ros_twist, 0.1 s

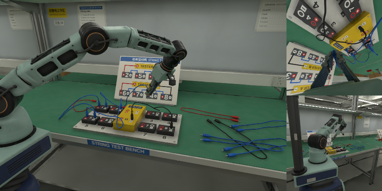R 545 -331 1009, 22 52 -82, -92 38 0, 12. Base. Camera -314 -651 1357, 86 36 -37, 38 -92 -1

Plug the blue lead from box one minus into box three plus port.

twist: {linear: {x: -0.007, y: -0.023, z: -0.172}, angular: {x: 0.00, y: 0.00, z: 0.00}}
gripper: {position: 0.000}
cmd_vel: {linear: {x: 0.000, y: 0.000}, angular: {z: 0.00}}
